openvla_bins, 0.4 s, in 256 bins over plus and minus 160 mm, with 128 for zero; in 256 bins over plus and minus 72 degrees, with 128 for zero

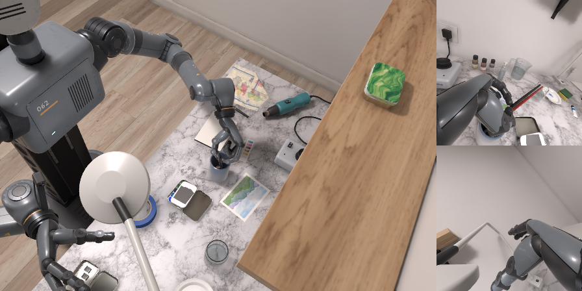R -227 219 648, 97 25 5, -12 64 -76, 96, tips 17 -13 122, 29 106 124, 6 107 125, -18 107 121. L 7 49 1071, -48 87 9, -87 -49 4, 0, tips 17 -35 108, 24 -52 109, 6 -45 64, -14 -43 56. Camera 1062, 9 -53 -84

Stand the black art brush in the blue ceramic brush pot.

128 128 128 128 128 128 255 128 128 128 128 128 128 128 128 128 128 128 128 128 128 128 128 128 128 21 128 135 129 129 119 128 128 128 132 128 130 132
